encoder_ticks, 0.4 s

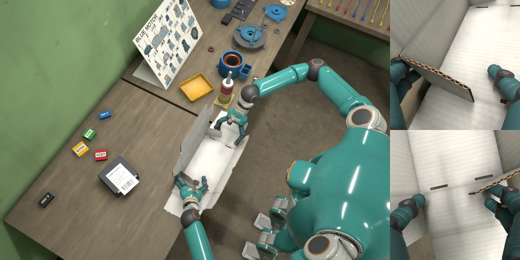R joints 60 60 -55 104 86 -62 61, 462 -136 845, 8 45 -89, 98 -18 0, 85, tips 0 -51 146, 12 53 147, -12 50 147. L joints 47 57 -55 95 109 -23 20, 518 100 830, 38 -79 -48, -92 -29 -25, 91, tips 0 55 145, 12 -53 147, -12 -55 147. Torso joints 471. Base. Camera 356 508 2086, 18 -43 -89, -89 -46 5
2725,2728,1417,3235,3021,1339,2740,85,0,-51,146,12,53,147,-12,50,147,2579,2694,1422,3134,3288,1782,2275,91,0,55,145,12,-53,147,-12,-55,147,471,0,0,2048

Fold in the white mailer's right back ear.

2774,2634,1396,3182,2981,1320,2788,93,0,-55,145,12,57,146,-12,54,146,2579,2690,1396,3131,3245,1815,2283,98,0,63,145,12,-51,147,-12,-54,147,470,0,0,2048
